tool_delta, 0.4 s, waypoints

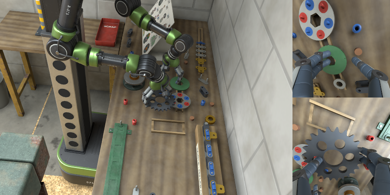R 126 971 913, 0 100 -1, -92 -1 -38, 90, tips 0 -53 145, 12 53 147, -12 54 147. L 217 1020 1121, 17 98 -12, -87 21 44, 52, tips 0 35 146, 12 -34 147, -12 -34 146. Base. Camera 1894, 6 72 69, 100 -8 0

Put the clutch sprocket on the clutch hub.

R376514447501499428485t500525499i500478499m500477499 L415489486487500584499t500499499i500500500m500500500 B500500500
